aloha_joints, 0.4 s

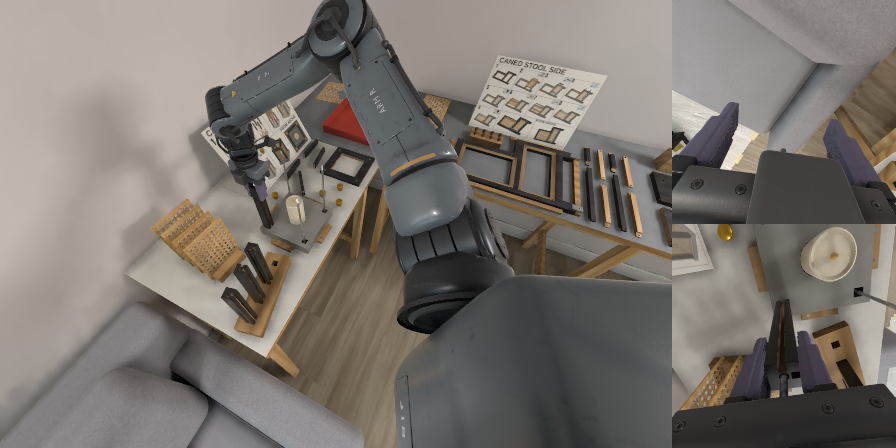R joints -42 121 7 87 -52 25 42, 435 -588 201, 0 0 -100, -92 39 0, 30. L joints 44 -11 -6 64 -11 -109 23, 634 97 176, 0 0 -100, 0 -100 0, 94. Torso joints 531. Base. Head -86 55. Camera 165 -72 794, 4 -58 -82, -100 -7 0
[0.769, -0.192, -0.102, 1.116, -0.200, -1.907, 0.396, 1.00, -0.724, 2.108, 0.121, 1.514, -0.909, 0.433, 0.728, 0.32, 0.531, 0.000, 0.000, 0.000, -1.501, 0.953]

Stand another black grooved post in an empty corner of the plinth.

[0.769, -0.192, -0.102, 1.115, -0.200, -1.907, 0.396, 1.00, -0.712, 2.109, 0.118, 1.516, -0.917, 0.436, 0.725, 0.49, 0.531, 0.000, 0.000, 0.000, -1.499, 0.953]
